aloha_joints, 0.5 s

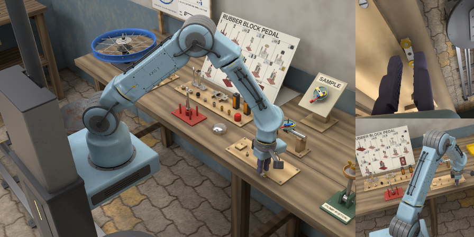R joints 45 45 -7 103 -9 43 -142, 382 -390 834, -10 2 -100, -98 16 10, 15. Torso joints 505. Camera -431 -1065 1768, 49 66 -57, 77 -63 -7
[0.777, 0.785, -0.115, 1.792, -0.165, 0.748, -2.487, 0.21, 0.505]

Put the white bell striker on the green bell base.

[0.847, 0.782, -0.049, 1.845, -0.082, 0.608, -2.525, 0.21, 0.505]
